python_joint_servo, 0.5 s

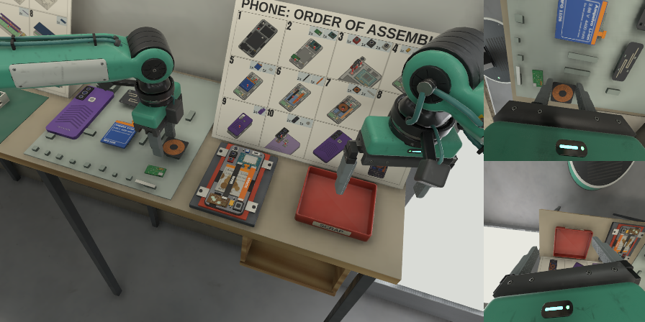R joints 146 77 -126 123 -70 100 -136, 420 -398 165, 0 0 -100, 0 100 0, 110. L joints 98 11 -99 82 99 -84 -38, 615 -30 31, 0 0 -100, 96 -30 0, 47. Torso joints 528. Camera 97 -178 594, 64 -2 -77, 2 -100 5
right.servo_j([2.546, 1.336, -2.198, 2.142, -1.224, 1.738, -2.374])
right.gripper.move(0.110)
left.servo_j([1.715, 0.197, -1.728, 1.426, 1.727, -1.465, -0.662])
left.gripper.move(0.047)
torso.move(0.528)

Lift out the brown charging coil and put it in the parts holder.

left.servo_j([1.697, 0.193, -1.734, 1.422, 1.713, -1.452, -0.661])
left.gripper.move(0.037)
